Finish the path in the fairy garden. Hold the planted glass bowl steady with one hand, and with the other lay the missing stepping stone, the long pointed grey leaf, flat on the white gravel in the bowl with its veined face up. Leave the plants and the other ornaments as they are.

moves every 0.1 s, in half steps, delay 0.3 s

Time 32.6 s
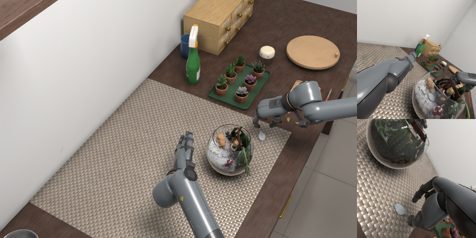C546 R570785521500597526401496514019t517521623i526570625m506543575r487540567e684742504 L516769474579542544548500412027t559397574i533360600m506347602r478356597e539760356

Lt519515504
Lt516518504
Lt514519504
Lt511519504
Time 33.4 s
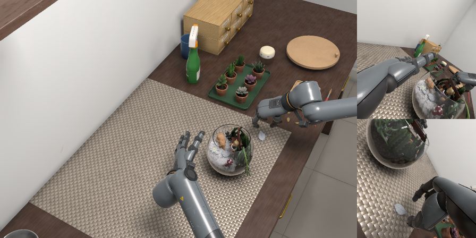C546 R570785521500597526401496514021t517521624i526572625m506543575r487540567e684742504 L516769474579542544548501412064t594434584i533360600m506347602r478356597e539760356

Lt505527503
Lt503527503
Lt501528502
Lt499528501
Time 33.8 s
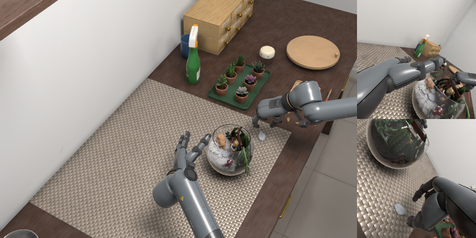C546 R570785521500597526401496514021t517521624i526572625m506543575r487540567e684742504 L516769474579542544548501412084t600454589i533360600m506347602r478356597e539760356

Lt497528500
Lt494527499
Lt492527498
Lt491523498
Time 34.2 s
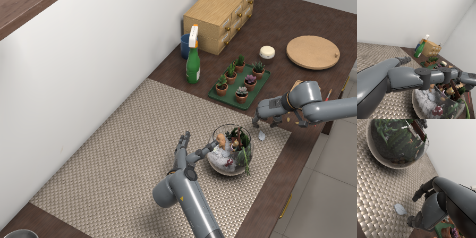C546 R570785521500597526401496514021t517521624i526572625m506543575r487540567e684742504 L516769474579542544548501412096t601488592i533360600m506347602r478356597e539760356

Lt491516500
Lt490510503
Lt490507504
Lt491505505
